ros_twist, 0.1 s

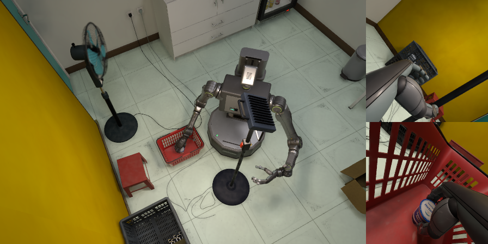R 352 -493 54, 12 -6 -99, 90 -42 14, 55, tips 18 19 148, 25 92 149, 5 92 149, -15 87 145, -33 90 130. L 577 233 624, -8 -100 0, -100 8 0, 75, tips 18 -9 148, 25 -102 149, 4 -102 149, -15 -103 145, -33 -105 130. Camera 1272 26 2496, -44 -22 -87, -32 94 -7

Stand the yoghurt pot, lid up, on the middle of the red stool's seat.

right_twist: {linear: {x: 0.005, y: -0.009, z: 0.086}, angular: {x: 0.00, y: 0.00, z: 0.00}}
right_gripper: {position: 0.040}
right_thumb: {thumb_x: 0.000, thumb_y: 0.000, thumb_z: 0.000}
right_index: {index_x: 0.000, index_y: 0.000, index_z: 0.000}
right_middle: {middle_x: 0.000, middle_y: 0.000, middle_z: 0.000}
right_ring: {ring_x: 0.000, ring_y: 0.000, ring_z: 0.000}
right_little: {little_x: 0.000, little_y: 0.000, little_z: 0.000}
left_twist: {linear: {x: 0.000, y: 0.000, z: 0.000}, angular: {x: 0.00, y: 0.00, z: 0.00}}
left_gripper: {position: 0.076}
left_thumb: {thumb_x: 0.000, thumb_y: 0.000, thumb_z: 0.000}
left_index: {index_x: 0.000, index_y: 0.000, index_z: 0.000}
left_middle: {middle_x: 0.000, middle_y: 0.000, middle_z: 0.000}
left_ring: {ring_x: 0.000, ring_y: 0.000, ring_z: 0.000}
left_little: {little_x: 0.000, little_y: 0.000, little_z: 0.000}
